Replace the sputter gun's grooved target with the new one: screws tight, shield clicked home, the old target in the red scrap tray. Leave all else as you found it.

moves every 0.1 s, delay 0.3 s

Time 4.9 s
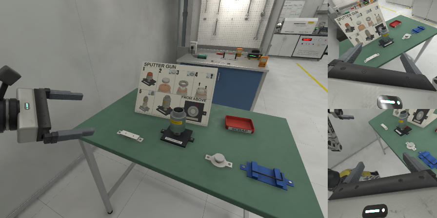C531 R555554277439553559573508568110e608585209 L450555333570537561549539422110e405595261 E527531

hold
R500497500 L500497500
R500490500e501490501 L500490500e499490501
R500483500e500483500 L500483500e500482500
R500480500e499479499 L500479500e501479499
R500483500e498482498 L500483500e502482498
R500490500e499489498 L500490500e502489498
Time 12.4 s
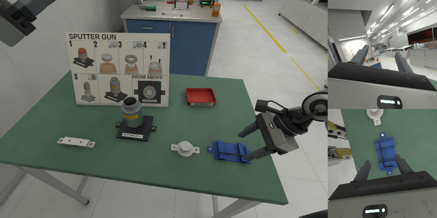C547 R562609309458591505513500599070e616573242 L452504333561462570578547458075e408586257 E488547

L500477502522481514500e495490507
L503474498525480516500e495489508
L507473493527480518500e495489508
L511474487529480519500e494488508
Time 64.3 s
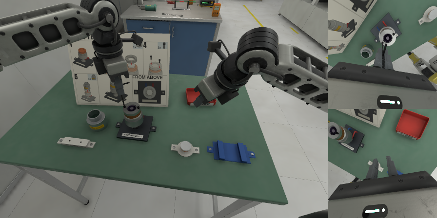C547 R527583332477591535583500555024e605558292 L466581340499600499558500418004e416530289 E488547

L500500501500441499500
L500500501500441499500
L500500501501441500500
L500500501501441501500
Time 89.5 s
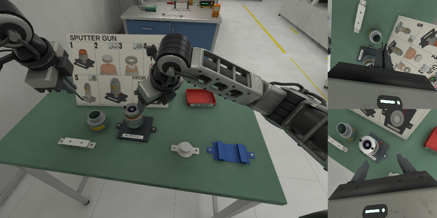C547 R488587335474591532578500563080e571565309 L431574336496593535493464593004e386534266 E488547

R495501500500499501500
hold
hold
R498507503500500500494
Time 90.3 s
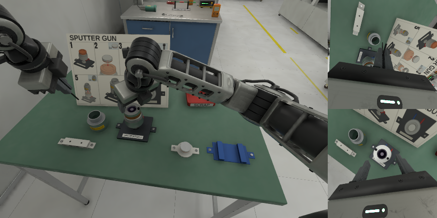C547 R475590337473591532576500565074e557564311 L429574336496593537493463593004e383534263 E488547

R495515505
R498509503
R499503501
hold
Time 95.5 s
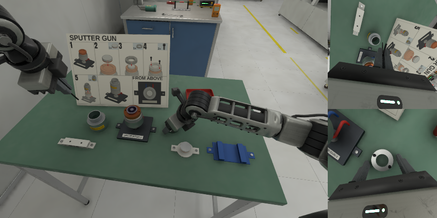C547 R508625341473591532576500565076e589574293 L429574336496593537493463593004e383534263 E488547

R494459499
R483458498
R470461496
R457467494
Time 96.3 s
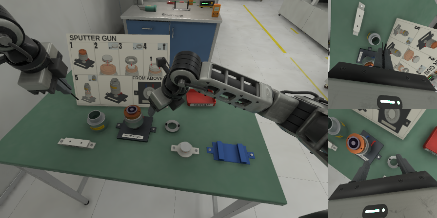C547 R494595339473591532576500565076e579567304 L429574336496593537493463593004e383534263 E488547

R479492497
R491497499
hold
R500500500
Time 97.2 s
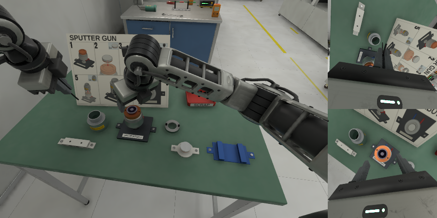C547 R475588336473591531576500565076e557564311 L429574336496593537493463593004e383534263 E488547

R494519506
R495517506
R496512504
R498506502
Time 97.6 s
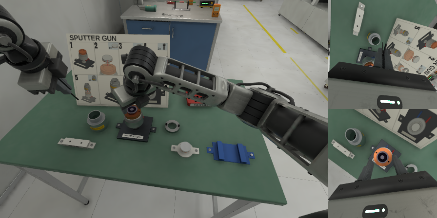C547 R473595338473591531576500565054e556566310 L429574336496593537493463593004e383534263 E488547

hold
hold
hold
R500500499500500500460
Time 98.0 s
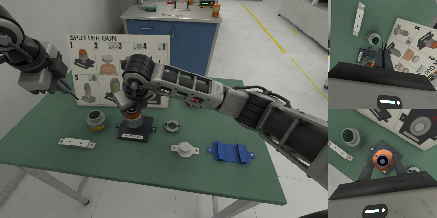C547 R471599340473591531576500565054e555567309 L429574336496593537493463593004e383534263 E488547

R500500500500500500460
R500500500500500500461
hold
R504495501500501500500
R510487503500502500500
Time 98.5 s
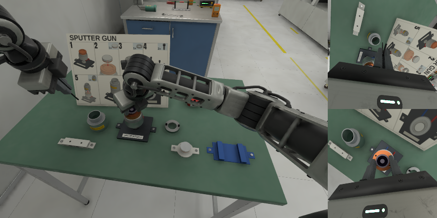C547 R471599340473591531576500565037e555568309 L429574336496593537493463593004e383534263 E488547

R524486507500504500500
R542494512500507500500
R555501516500509500500
R560503517500510500500
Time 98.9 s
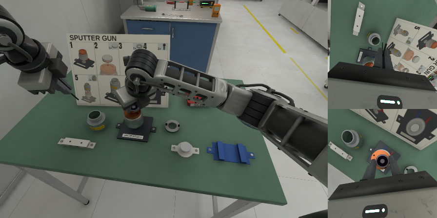C547 R474596341474591532577500564036e556567310 L429574336496593537493463593004e383534263 E488547

R560503518500511500500
R558505520500511500500
R556508524500512500500
R554511529500513499500
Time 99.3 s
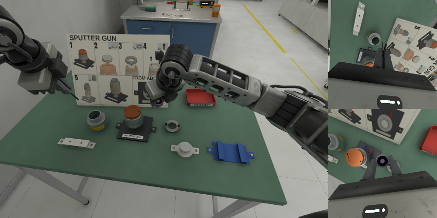C547 R498596347478591535585500552036e573566307 L429574336496593537493463593004e383534263 E488547

R550515534500514499500
R546518538500514500500
R541520540501514500500
R536522542501515500500
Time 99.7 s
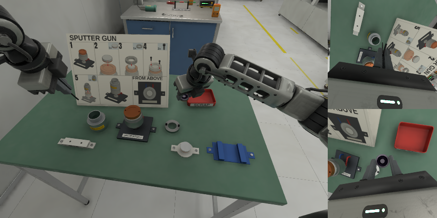C547 R522600359485591539593500536036e589564301 L429574336496593537493463593004e383534263 E488547

R528521538500513499500
R519516530500510499500
R511510518501506500500
R504503507
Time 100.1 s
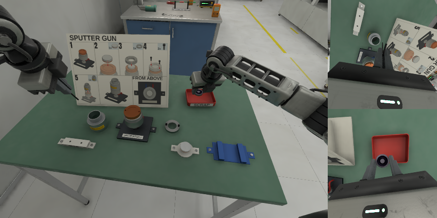C547 R539609376494591541599500515036e591564300 L429574336496593537493463593004e383534263 E488547

hold
R499499500
hold
R499508501
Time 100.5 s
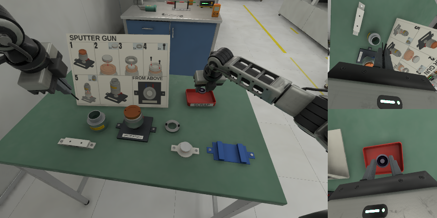C547 R543613382497591541600500508036e587565301 L429574336496593537493463593004e383534263 E488547

R500521501
R500528501
R500525500
R500515500
R500506500
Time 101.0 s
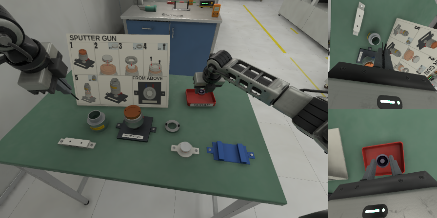C547 R543617383497591541600500508036e587566301 L429574336496593537493463593004e383534263 E488547

hold
hold
hold
R500500500500500500515
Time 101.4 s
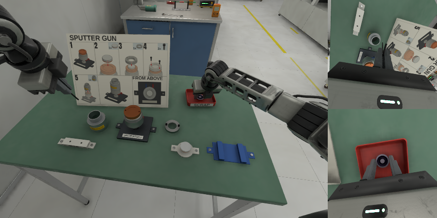C547 R543624383497591541600500508036e585569301 L429574336496593537493463593004e383534263 E488547

hold
hold
hold
R499492499
R499478498
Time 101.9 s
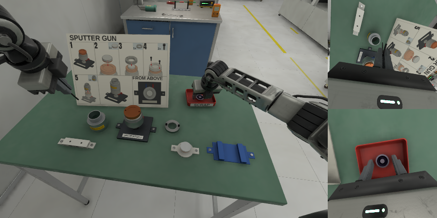C547 R543624383497591541600500508051e585569301 L429574336496593537493463593004e383534263 E488547

R496471486500498500500
R490474466500495500500
R486482449499493500500
R484488440499492500500
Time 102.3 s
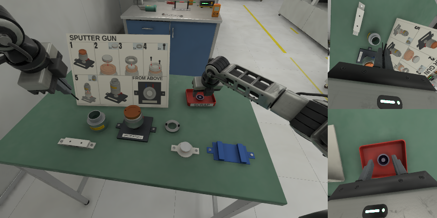C547 R543618382497591542600500508051e586567301 L429574336496593537493463593004e383534263 E488547

R482493437499491500500
R481495436499490500500
R481497436499490500500
R482499436499491500500
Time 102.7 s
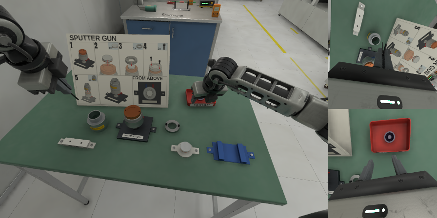C547 R536610360492591541598500519051e596566295 L429574336496593537493463593004e383534263 E488547

R482501437499491500500
R482502438499491500500
R484502445499492500500
R487501458499494500500
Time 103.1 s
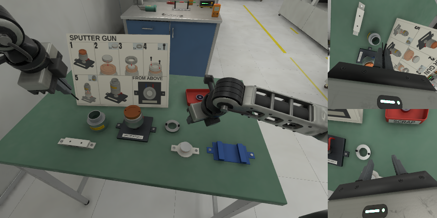C547 R528609333487591539595500532051e603566288 L429574336496593537493463593004e383534263 E488547

R492501474499496500500
R497501489
hold
hold
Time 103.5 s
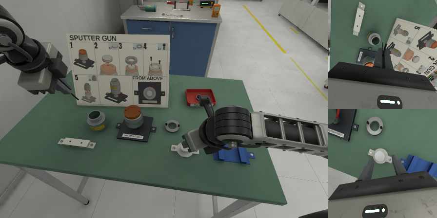C547 R522609312483591537591500542051e603570285 L429574336496593537493463593004e383534263 E488547

R495512505500500500503
R491523510
R492527511
R495524510
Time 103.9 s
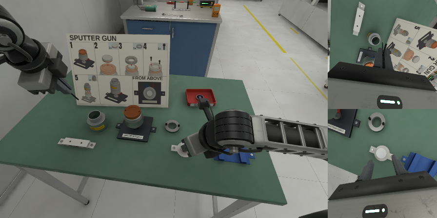C547 R522610311482591537590500543051e603571284 L429574336496593537493463593004e383534263 E488547

R497515505
hold
hold
hold
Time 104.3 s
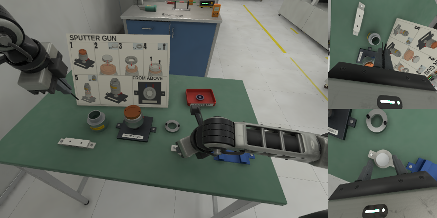C547 R519621315483591537590500543054e600575284 L429574336496593537493463593004e383534263 E488547

hold
R500500501500500500460
R500500501500500500460
R500500500500500500460
R500500500500500500490
R500498500500500500490
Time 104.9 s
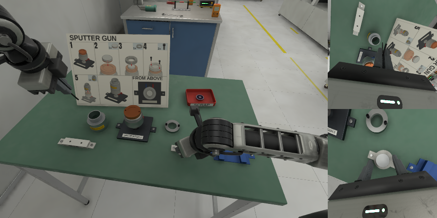C547 R519621316482591537590500543046e599575283 L429574336496593537493463593004e383534263 E488547

R499487500500500500490
R497474501500499500500
R491461505500496500500
R484453508500493500500
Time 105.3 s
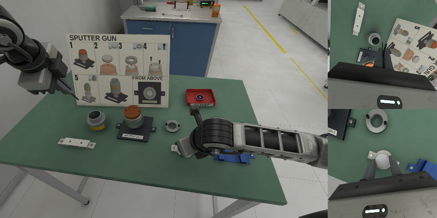C547 R519621316482591537590500543036e599575284 L429574336496593537493463593004e383534263 E488547

R474454513500492499500
R464461518500492499500
R456475523500493500500
R450487526500494501500
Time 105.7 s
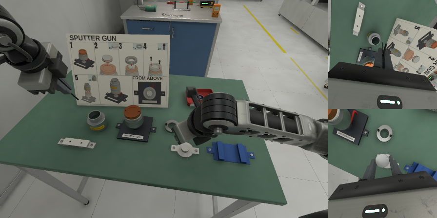C547 R514603318480591535587500549036e595572290 L429574336496593537493463593004e383534263 E488547

R448493527500494501500
R448495527501494500500
R449498526501494500500
R453501524501495501500
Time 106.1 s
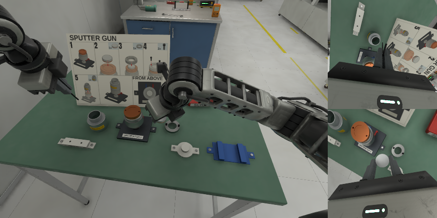C547 R494593328477592533582500558036e576570303 L429574336496593537493463593004e383534263 E488547

R469510516501497501500
R486517508
R496514503
hold
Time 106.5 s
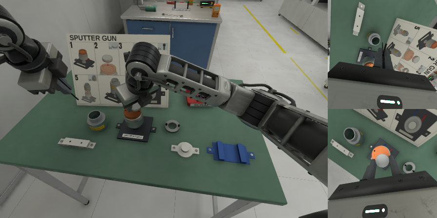C547 R474593338474592531577500564036e557567310 L429574336496593537493463593004e384534263 E488547

hold
R501501500500499500500
hold
hold
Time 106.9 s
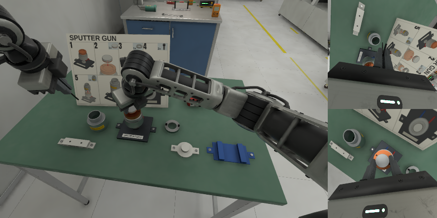C547 R471597340474591531576500565036e554568309 L429574336496593537493463593004e383534263 E488547

R500502501
R499504501
R500505501
R500504500
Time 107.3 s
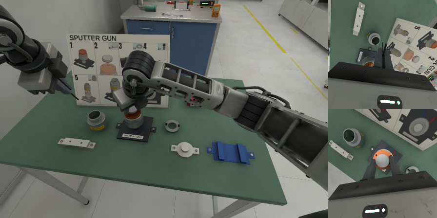C547 R472598340473591531576500565036e554568309 L429574336496593537493463593004e383534263 E488547

R500503500
hold
R500501500
hold
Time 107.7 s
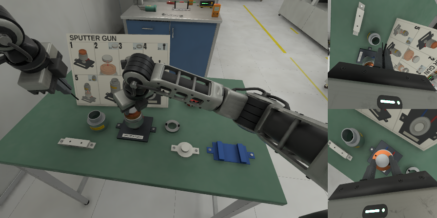C547 R471599340473591531576500565036e554569309 L429574336496593537493463593004e383534263 E488547

R500501500500500500540
R500501500500500500540
R500501500499500500532
hold
R501498500
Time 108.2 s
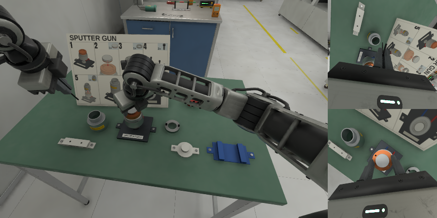C547 R472600340474591531576500565048e554569309 L429574336496593537493463593004e383534263 E488547

R507490500
R516482499
R534485497501501500500
R550495496
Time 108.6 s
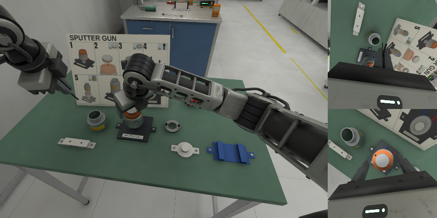C547 R472599340474592530576500565080e554569309 L429574336496593537493463593004e383534263 E488547

R556510496500500501500
R553524496
R548535496500500500500
R541539497
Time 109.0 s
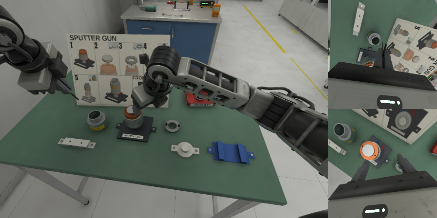C547 R488595339473591532576500565080e567568308 L429574336496593537493463593004e383534263 E488547

R531533497
R522523498
R511512499
hold
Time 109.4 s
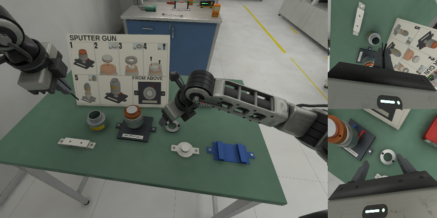C547 R508609337473591532576500565080e588571297 L429574336496593537493463593004e383534263 E488547

R500501500
hold
R500501500501500500494
R498507503
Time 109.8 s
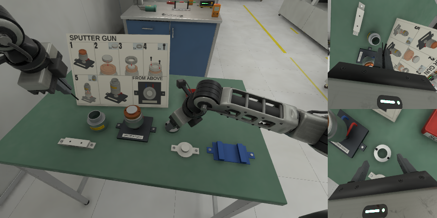C547 R512614337473591532576500565080e594571293 L429574336496593537493463593004e383534263 E488547

R496514505
R494518506
R494519507
R494518506
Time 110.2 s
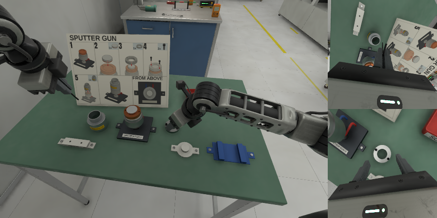C547 R511616338473591533576500565074e593572293 L429574336496593537493463593004e383534263 E488547

R496515505
R498509503
hold
hold
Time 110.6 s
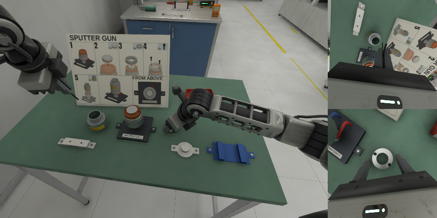C547 R509624340473591532576500565074e590575293 L429574336496593537493463593004e383534263 E488547

hold
R500500500500500500460
R500500500500500500460
R500500500500500500460
R500500500500500500490
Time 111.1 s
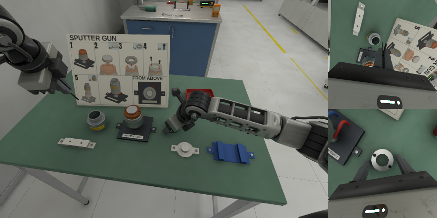C547 R508625341473591533576499565074e589576293 L429574336496593537493463593004e383534263 E488547

R499493500500500500490
R498480500500500500490
R495464501
R489452500
R482446499
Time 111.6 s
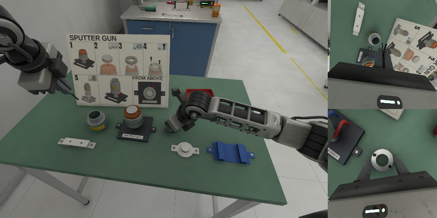C547 R508625341473591532576499565059e589575293 L429574336496593537493463593004e383534263 E488547

R475446499
R465454499
R453468499
R445482498
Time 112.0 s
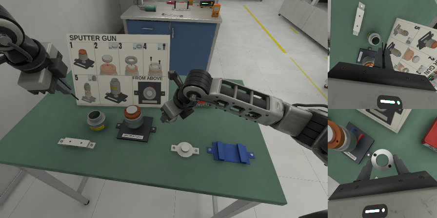C547 R504606341473591533576500565059e585571299 L429574336496593537493463593004e383534263 E488547

R443490498
R454501498
R473513499
R490516500
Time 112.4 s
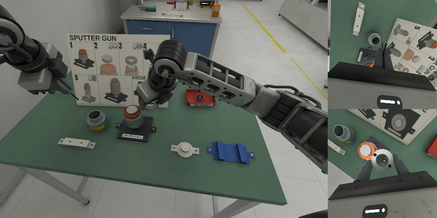C547 R488592340473591532576499565059e566566309 L429574336496593537493463593004e383534263 E488547

R498509500
hold
hold
hold
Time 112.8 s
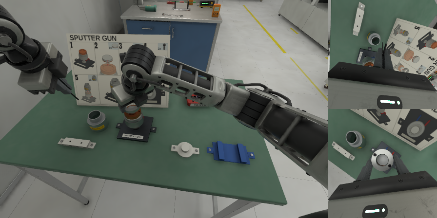C547 R472594340473591532576499565059e554567310 L429574336496593537493463593004e384534263 E488547

R500503500
R500506500
R501507500
R501506500
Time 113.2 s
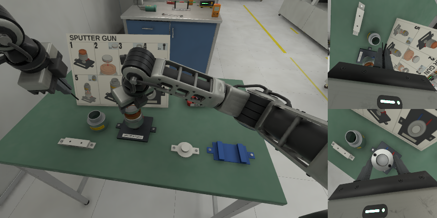C547 R472595339473591533576500565059e554567309 L429574336496593537493463593004e383534263 E488547

R500505500
R500505500
hold
hold
